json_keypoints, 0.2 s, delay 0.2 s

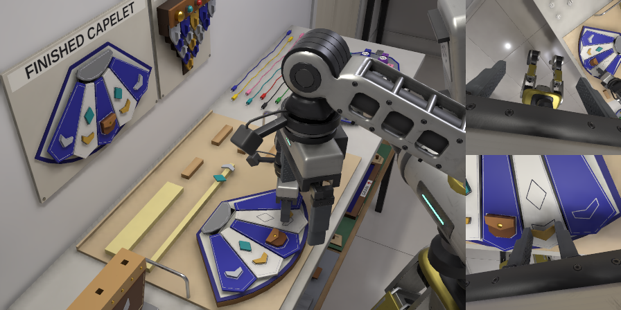R 279 -286 891, 1 0 -100, -35 -94 0, 35. L 393 95 1299, 0 0 -100, 0 -100 0, 110. Base. Camera 587 583 1800, -16 -76 -63, -98 21 0
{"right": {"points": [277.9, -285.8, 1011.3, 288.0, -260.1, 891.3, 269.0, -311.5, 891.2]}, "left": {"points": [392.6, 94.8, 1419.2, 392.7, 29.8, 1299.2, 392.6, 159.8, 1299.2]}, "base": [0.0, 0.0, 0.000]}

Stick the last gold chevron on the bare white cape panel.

{"right": {"points": [277.7, -285.0, 1006.5, 286.4, -263.7, 886.5, 270.4, -306.6, 886.4]}, "left": {"points": [392.5, 94.9, 1419.3, 392.6, 29.9, 1299.3, 392.5, 159.9, 1299.2]}}
